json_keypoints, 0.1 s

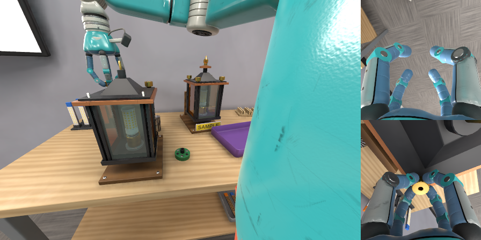R 522 -283 1028, 0 0 -100, 52 85 0, 17, tips 0 -13 122, 13 0 122, 0 18 123, -18 0 122. L 271 329 1094, 0 2 -100, -94 34 1, 41, tips 0 27 124, 27 0 123, 0 -28 123, -27 0 123. Base. Head -57 24. Camera 126 -77 1074, 50 -76 -41, -84 -55 0
{"right": {"points": [521.4, -283.3, 1148.2, 511.9, -299.1, 1028.2, 531.2, -267.3, 1028.2], "thumb": [0.0, -12.9, 122.0], "index": [12.7, 0.0, 122.4], "middle": [0.0, 17.7, 123.4], "ring": [-18.4, 0.0, 122.4]}, "left": {"points": [271.6, 326.9, 1214.3, 242.6, 339.2, 1094.5, 300.2, 318.6, 1094.1], "thumb": [0.0, 26.9, 123.5], "index": [27.2, 0.0, 123.1], "middle": [0.0, -27.7, 123.0], "ring": [-26.8, 0.0, 122.8]}, "base": [0.0, 0.0, 0.000], "head": [-0.992, 0.422]}

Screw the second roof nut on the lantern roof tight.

{"right": {"points": [525.8, -285.5, 1149.9, 516.5, -291.6, 1029.9, 535.4, -279.3, 1029.9], "thumb": [0.0, 7.9, 108.2], "index": [-17.2, 0.0, 99.5], "middle": [0.0, -17.1, 97.6], "ring": [13.3, 0.0, 100.5]}, "left": {"points": [272.6, 326.8, 1213.8, 243.6, 339.1, 1094.1, 301.2, 318.4, 1093.6], "index": [27.6, 0.0, 123.2], "middle": [0.0, -28.3, 122.8], "ring": [-26.9, 0.0, 122.7]}, "base": [0.3, 0.0, 0.000], "head": [-0.990, 0.422]}
